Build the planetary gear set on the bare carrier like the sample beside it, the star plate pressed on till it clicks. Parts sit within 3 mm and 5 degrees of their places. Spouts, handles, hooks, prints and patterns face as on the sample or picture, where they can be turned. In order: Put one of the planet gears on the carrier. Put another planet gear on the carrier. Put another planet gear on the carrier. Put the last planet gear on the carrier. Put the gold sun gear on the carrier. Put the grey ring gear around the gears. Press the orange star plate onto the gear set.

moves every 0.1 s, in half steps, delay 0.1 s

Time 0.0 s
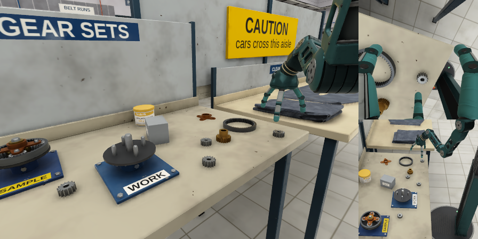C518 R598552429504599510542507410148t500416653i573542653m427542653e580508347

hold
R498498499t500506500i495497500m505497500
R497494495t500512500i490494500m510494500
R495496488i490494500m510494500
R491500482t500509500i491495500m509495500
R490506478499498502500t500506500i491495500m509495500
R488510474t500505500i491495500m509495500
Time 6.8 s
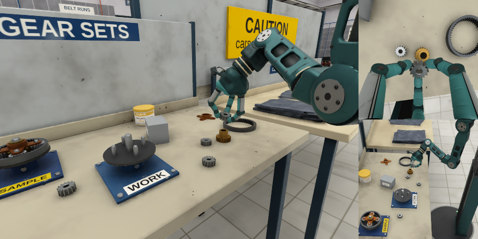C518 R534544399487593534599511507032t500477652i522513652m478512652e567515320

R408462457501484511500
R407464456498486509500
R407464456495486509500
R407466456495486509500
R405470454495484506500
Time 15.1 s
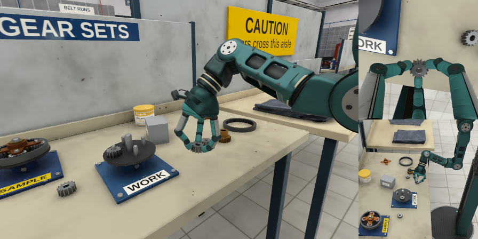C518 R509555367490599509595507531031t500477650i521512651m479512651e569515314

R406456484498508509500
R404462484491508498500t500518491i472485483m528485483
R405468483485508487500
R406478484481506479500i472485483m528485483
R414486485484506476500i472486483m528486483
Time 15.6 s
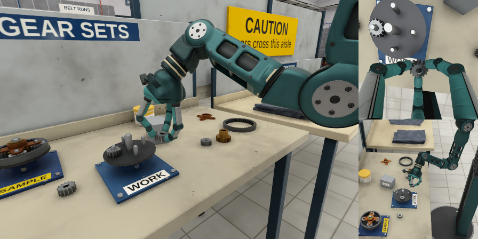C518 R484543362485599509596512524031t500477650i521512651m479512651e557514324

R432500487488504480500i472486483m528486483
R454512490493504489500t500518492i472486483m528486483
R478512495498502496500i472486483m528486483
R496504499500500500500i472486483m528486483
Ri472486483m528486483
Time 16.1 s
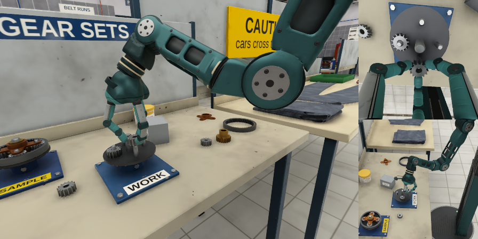C518 R468544359501600500598499519031t500477650i521512651m479512651e539509332

Ri472486484m527486484
Rt500517492i473487484m527487484
R497502500i473487484m527487484
R497506500501502498500i473487484m527487484
R500510500i473487484m527487484
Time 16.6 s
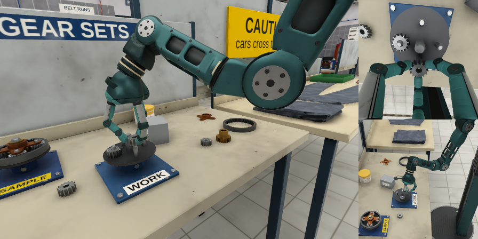C518 R468544359500600500598500520031t500477650i521512651m479512651e540509332

R503516500i473487484m527487484
R503520500i473487484m527487484
R500520500t500514494i475489487m524489487
R500522500t500511496i479492490m520491490
R502520501t500508497i482494492m517493492
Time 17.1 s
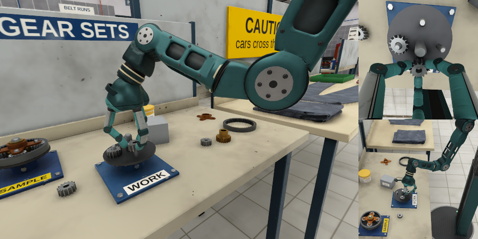C518 R468548359501600500598499519031t500477650i521512651m479512651e540510331

R503518500t500506498i485495494m515495494
R503518500t500504498i489497496m511497496
R500512500t500502500i496499499m504499499
Rt500500499i500500499m500500499
Rt500499500i501500500m499500500
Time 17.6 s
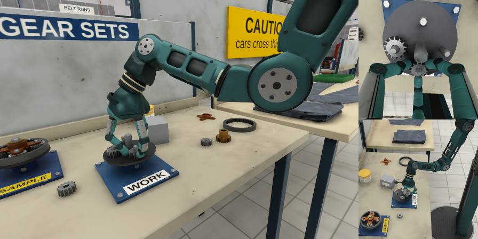C518 R468553359501600501598499519033t500476651i522513651m478513651e541510330

Rt500498500i501501500m499501500
Rt500498500i501501500m499501500
Rt500496500i503502500m497502500
Rt500497500
hold
Rt500498501i502501501m498501501
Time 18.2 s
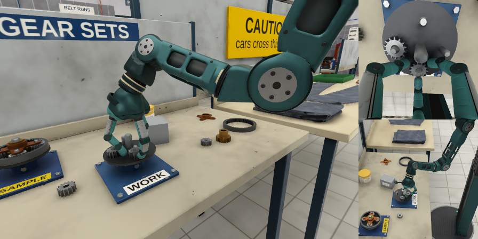C518 R468553359501600501598499519043t500471651i526515651m474515651e541510330

R500500500t500497501i502501501m498501501
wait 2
R500476500i501501500
R504454501t500498500i502501500m498501500
R523450506502502504500i502501500
R548462514504504511500
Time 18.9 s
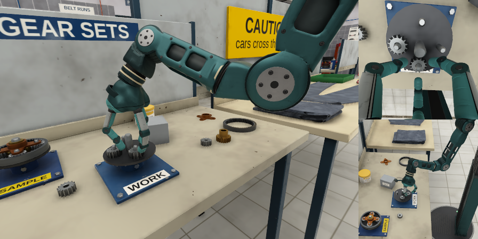C518 R469547359500600501598500519049t500467652i528516652m472516652e541510331

R570480522509504521500t500499500
R579492530515504528500
R585502535521506531500
R587506542522508526500
R588512553518510515500
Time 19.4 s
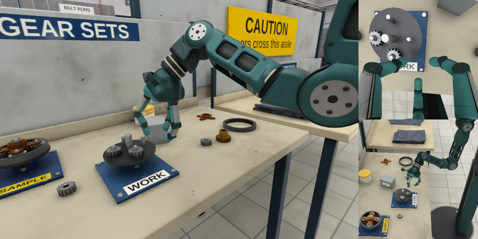C518 R487543366479597513597519515051t500466652i529517652m471517652e560515322

R588518563512510505500
R583524572507512495500
R575528579502512488500
R565530578491510482500
R557532579481508476500
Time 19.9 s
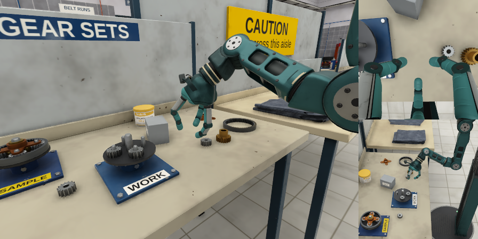C518 R507548382479595522598520508051t500466652i529517652m471517652e567515316

R546536575472508474500
R537542571471508476500
R527546554477506484500
R519544534486504491500
R508528515495502496500
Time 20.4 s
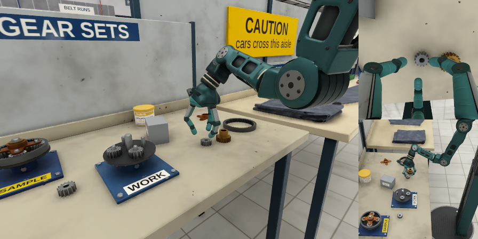C518 R519560401499600501600501500051t500466652i529517652m471517652e559512337

R503510503
hold
hold
R499512502500490500500t500502500i498499500m502499500
R499522502500482500500i496498499m504498499
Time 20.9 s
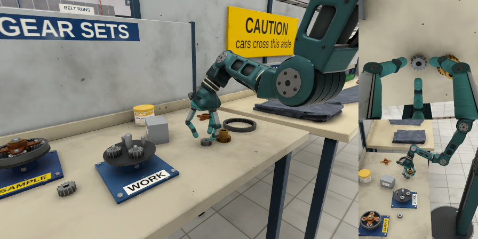C518 R520562401500600500600500499051t500466652i529517652m471517652e559511339

R499528502500480500500t500510497i487492495m513493495
R497526500500482500500t500501500i498499500m501499500
R498516499500488500500t500507498i491495497m509495497
Rt500496502i506503503m494503503
Ri506503502m495503502
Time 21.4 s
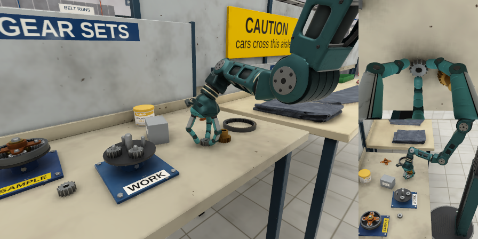C518 R519568402500600500599500514036t500473651i522513651m477513650e558511342

Rt500499502i504502502m495503502
Rt500504501m499501501
Rt500505500
Rt500506498i492495497m508495497
Rt500519492i475485488m525486488
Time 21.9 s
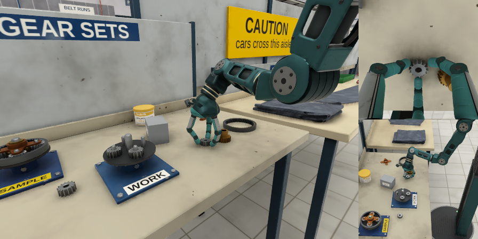C518 R520568402500600500599500514042t500474653i527515653m473515653e558511342

Rt500529484i463479476m536479476
Ri467481478m532481479
R500500500t500523488i471483482m529484483
R498496499t500520490i473485484m526485485
R491478495503500503500t500519491i475485486m524486487
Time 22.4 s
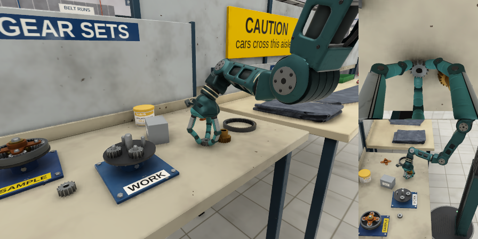C518 R520568402500600500599500514031t500478651i521512651m479512651e558511342

R481458489506502505500t500518492i476486487m523487488
R462448476517504511500t500517492i477487487m522487488
R444446464526506519500t500516492i478487488m521488489
R432448453526508525500t500515493i479488489m520488490
R423450451521508525500i480488489m519489490
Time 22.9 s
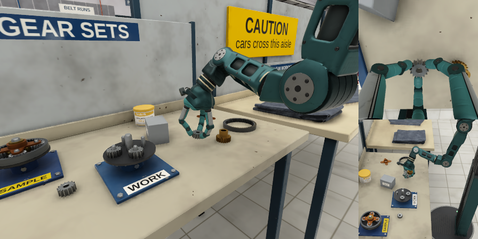C518 R512558398493599511599506512031t500477651i521512651m479512651e560513333

R415452449509508518500
R409454450498508512500i480488490
R408458451487508500500
R409466453479508490500
R412472455474508481500t500514494i481488490m518489491
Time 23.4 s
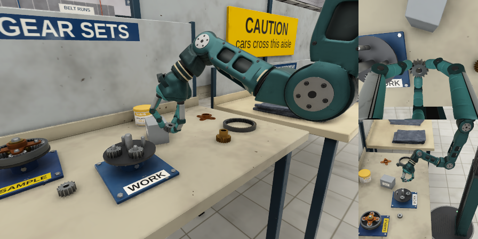C518 R488545383483597516599517504031t500477651i521512651m479512651e558514327

R421480457474506475500
R436494464481506479500i481489490
R452508473490504487500m518489491
R474510484495502493500t500513494m517490491
hold
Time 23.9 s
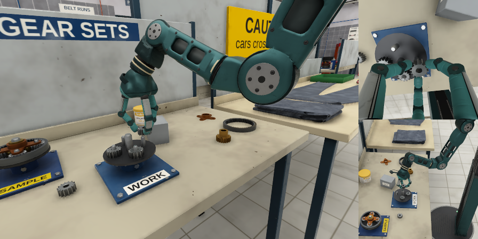C518 R471544374500600500600500497032t500477651i521512651m479512651e540508336

hold
hold
hold
hold
R497502500
R497506500501498498500
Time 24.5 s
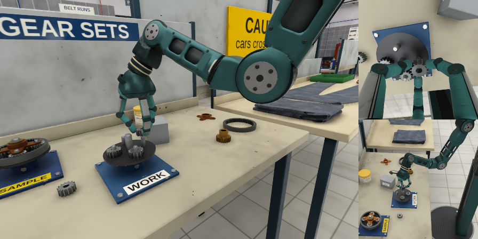C518 R471544373500600500600500497032t500477651i521512651m479512651e539508336

R497512500
R500516500
R500518500
R500520500t500510496i486491493m513492494
R501522498t500504498i495497498m505497498
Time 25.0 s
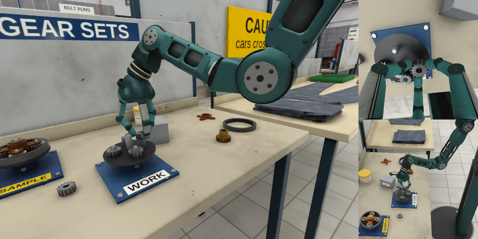C518 R470547374501600500600499498032t500477651i521512651m479512651e539508336

R501520498t500501500i499500500m501500500
R500520500t500501500
R500518500t500500499i499500500m500500499
R500512500t500499499i500500499m500500499
Rt500496499i503502499m497502499
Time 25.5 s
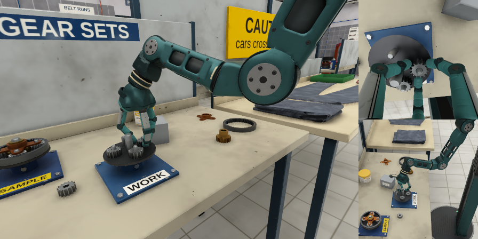C518 R470552374501600500600499498035t500476652i523513652m477513652e540508336

Rt500496500m496502500
R500500500i503502499
Rt500497501i502501501m499501501
Rm499500501
Rt500497501
Ri501500501
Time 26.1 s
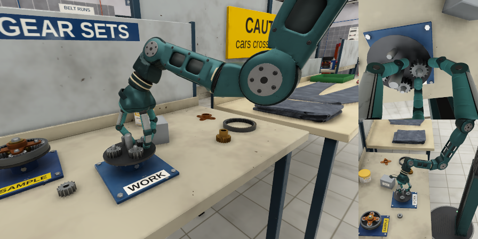C518 R470553373501600500600499498045t500469652i527516652m473516652e540508335

Rm499500501
hold
R500498500
R500484500
R500466500
R500446500
R500436500
R500442500
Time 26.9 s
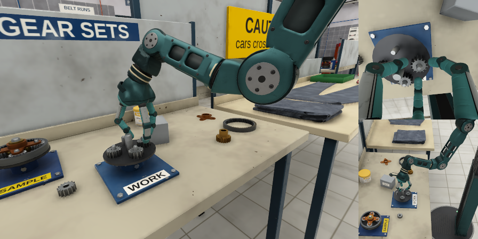C518 R470548373501600500600499498047t500469652i528516653m472516653e539508336

R500458500
R500478500
hold
hold
B501500500
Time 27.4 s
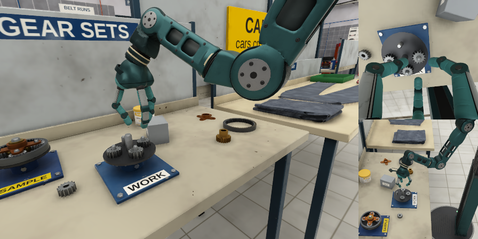C518 R470537373501600500600499498047t500469652i528516653m472516653e537506338

B509500500
B523500500
R499502504 B539500500
B550500499
B557500499
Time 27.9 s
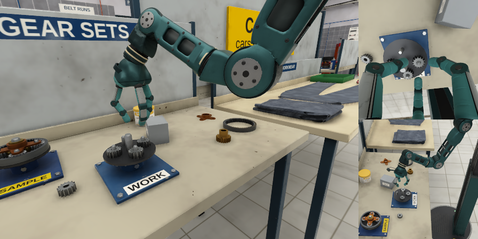C518 R467537379501600501600500498047t500469652i528516653m472516653e533506345

B557500499
B551500500
B539500500
B524500500
hold
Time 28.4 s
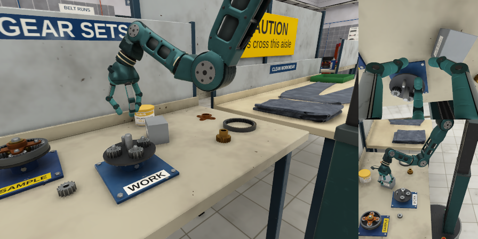C518 R454538405501600500600499498047t500469652i528516653m472516653e520506369

hold
hold
hold
hold
hold
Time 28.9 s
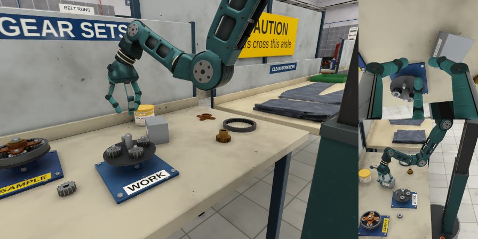C518 R453537406501600500600499498047t500469652i528516653m472516653e519506371

R492492485502496504500t500497500i502501500m498501500
R487484460504492508500
R481488439509488518500
R475500430512488526500
R474510428513486532500
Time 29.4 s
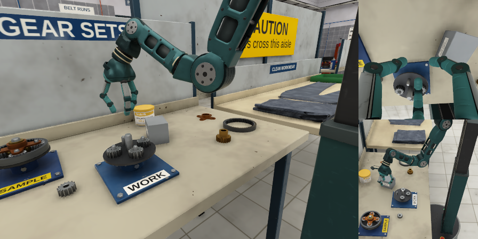C518 R450536400495600503600505503051t500466652i529517653m471517653e521508367

R474514431511484530500
R472520424508482528500
R467524415505478522500
R462530408503476513500
R461534407500476503500
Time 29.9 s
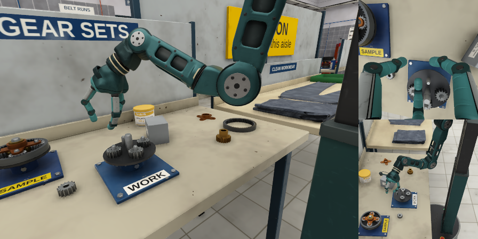C518 R442539380470595509594528519052t500466652i530517653m471517653e534513355

R461538410498476493500
R461540415496476486500
R465536426495480478500
R470536436496484471500
R471540442497484466500
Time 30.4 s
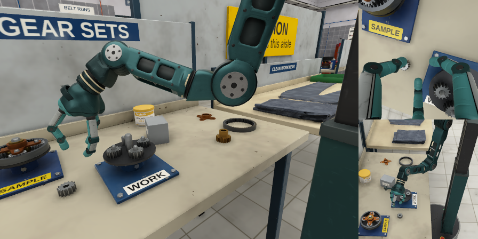C518 R433549358476597502590522538052t500466652i530517653m471517653e526512353

R473546446499486467500
R481548458499488476500
R489544473499490486500
R496528489500494494500
hold
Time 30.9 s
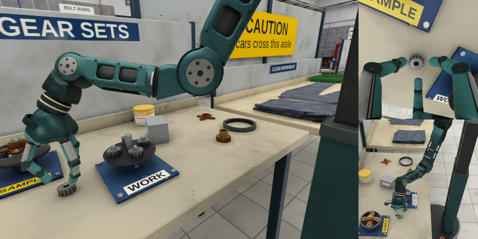C518 R428561345500600500588500548052t500466652i530517653m471517653e509505351

R500500500
hold
R501502498t500502501i498499500m502499500
R500514497500502500500t500502500i496497499m504497499
R500524497500504500500t500509497i487492495m513492495
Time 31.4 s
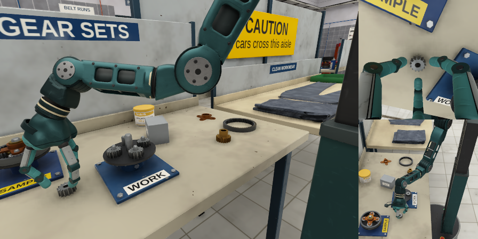C518 R427562345500600500587500549051t500466652i529517653m471517653e509505351

R500526497500504500500t500503499i497498499m503498499
R501522498500504500500t500500501i502501501m498501501
R500514500t500497502
Ri504503502m495503502
Rm498501500
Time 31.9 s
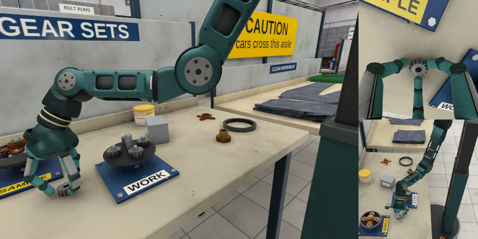C518 R428568344501600500589500546043t500469652i526515652m474515652e509505350

Rt500503500i498499500m503499500
Rt500505500i495497500m505497500
Rt500506500
Rt500502500i498499500m502499500
Rt500507498i492495497m508495497
